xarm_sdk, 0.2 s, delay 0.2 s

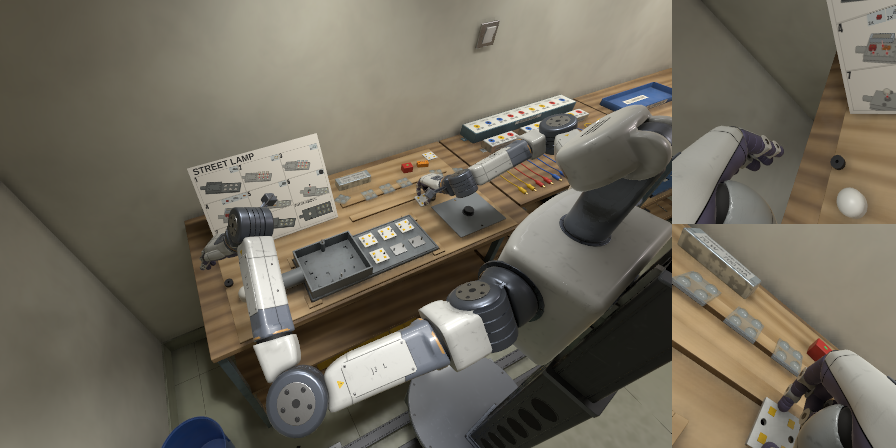R 540 -190 31, 21 -5 -98, 96 -19 21, 18, tips 15 24 124, 16 70 125, 7 44 71, -10 40 63, -21 39 57. L 542 512 202, 0 0 -100, -83 -55 0, 96, tips 15 12 123, 21 -106 124, 4 -106 125, -13 -107 122, -28 -104 102. Base. Camera -17 581 854, 57 -39 -72, -59 -80 -4
right.set_servo_cartesian([540.2, -190.1, 31.3, 167.6, 0.3, 78.5])
right.set_gripper_position(160)
right.move_thumb(15.3, 23.8, 123.6)
right.move_index(15.6, 69.8, 125.0)
right.move_middle(6.6, 43.9, 71.1)
right.move_ring(-9.5, 40.2, 62.8)
right.move_little(-21.0, 39.4, 56.9)
left.set_servo_cartesian([542.5, 512.4, 201.6, -179.8, -0.1, -56.5])
left.set_gripper_position(850)
left.move_thumb(15.0, 12.0, 123.1)
left.move_index(21.1, -105.6, 124.2)
left.move_middle(4.0, -106.2, 125.3)
left.move_ring(-12.6, -106.9, 121.5)
left.move_little(-28.2, -104.4, 102.2)
base.move(0.0, 0.0, 0.0)

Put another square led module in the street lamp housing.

right.set_servo_cartesian([536.9, -187.2, 39.6, 167.7, 0.3, 78.5])
right.set_gripper_position(28)
right.move_thumb(16.3, 37.3, 121.1)
right.move_index(17.5, 56.0, 122.1)
right.move_middle(6.6, 43.9, 66.1)
right.move_ring(-9.5, 40.1, 58.9)
right.move_little(-21.0, 40.4, 53.6)
left.set_servo_cartesian([543.0, 512.3, 201.7, -179.8, -0.1, -56.5])
base.move(0.0, 0.1, 0.0)
